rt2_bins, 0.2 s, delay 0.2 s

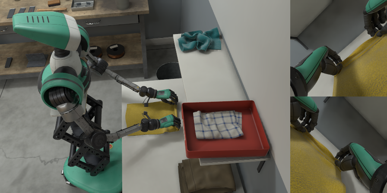R 581 -94 807, 63 6 -78, 75 22 62, 1, tips 16 41 123, 21 58 126, 4 56 125, -12 51 122, -27 52 110. L 591 77 808, 63 -8 -78, -75 20 -63, 2, tips 16 -41 122, 21 -57 125, 5 -58 124, -13 -54 122, -28 -56 109. Base. Camera 393 -1133 2241, 1 67 -74, 100 -7 -6

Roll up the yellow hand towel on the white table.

0 131 128 128 126 129 128 255 128 128 128 128 128 128 128 128 128 128 128 128 128 128 128 131 128 128 129 130 128 255 128 128 128 128 128 128 128 128 128 128 128 128 128 128 128 128 128 128
